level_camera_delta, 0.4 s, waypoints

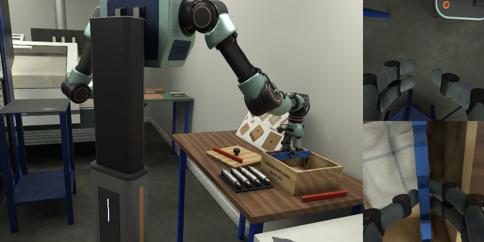R 493 426 1156, 0 100 2, -31 -2 95, 5, tips 0 -12 144, 12 11 146, -12 11 146. L -241 388 1447, 0 100 0, -54 0 -84, 18, tips 0 18 145, 12 -17 147, -12 -17 147. Base. Camera 525, 1 24 97, 100 -3 0

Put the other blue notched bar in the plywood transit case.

R501526498515500505495t500527485i500474485m500476487 L500500499500500500501t500500500i500500500m500500500 B500500500
